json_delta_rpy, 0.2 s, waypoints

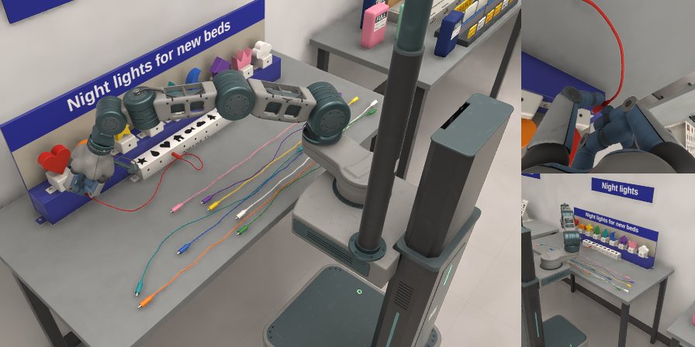R 590 513 123, 29 36 -89, 0 93 38, 3, tips 0 -23 156, -16 0 128, 0 -1 145, 22 0 96. Base. Camera -391 924 1056, 49 -56 -67, -75 -66 0

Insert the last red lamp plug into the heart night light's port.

{"arm": {"position": {"x": 18.6, "y": -0.9, "z": -3.0}, "rotation": {"roll": 2.8, "pitch": 0.6, "yaw": -4.5}, "grip": 0.00, "thumb": {"thumb_x": 0.0, "thumb_y": 13.1, "thumb_z": -6.0}, "index": {"index_x": -1.2, "index_y": 0.0, "index_z": -0.6}, "middle": {"middle_x": 0.0, "middle_y": -11.9, "middle_z": -9.7}, "ring": {"ring_x": 1.1, "ring_y": 0.0, "ring_z": 2.3}}}
